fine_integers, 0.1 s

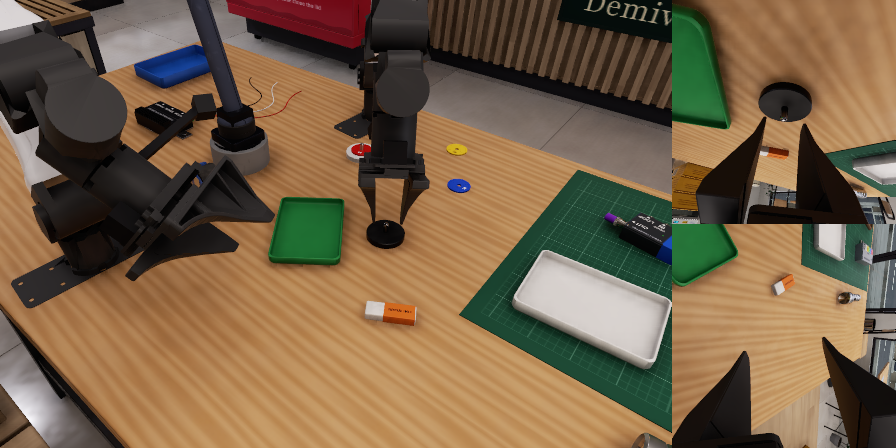R 299 -193 136, 64 41 -66, 61 26 75, 75. L 318 28 38, 29 -32 -90, 74 67 0, 36. Camera 663 -411 482, -55 54 -64, 70 71 0
29920,-19346,13580,13498,21884,10559,7500,31784,2823,3839,11019,24911,-2508,3600

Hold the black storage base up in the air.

29917,-19349,13572,13513,21868,10569,7500,31719,2766,3022,11035,24933,-2505,3600
